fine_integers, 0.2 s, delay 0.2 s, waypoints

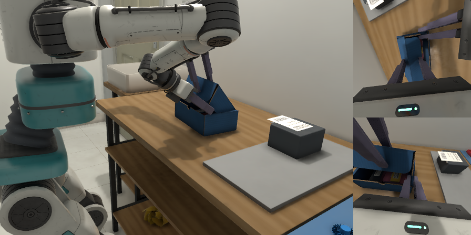R 498 -107 877, 80 1 -60, 1 -100 0, 12. L 532 -20 935, 33 0 -94, -94 -1 -33, 46. Base. Camera -17 -884 1189, 43 83 -35, 89 -45 3
49809,-10658,87663,-28043,-120,-13992,1174,53157,-1956,93548,-20487,20288,-3424,4632,0,0,0

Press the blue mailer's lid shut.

49818,-17366,89663,-28031,2126,-10892,1174,52710,-1733,92048,-20065,19883,-4045,4548,-2,1,0
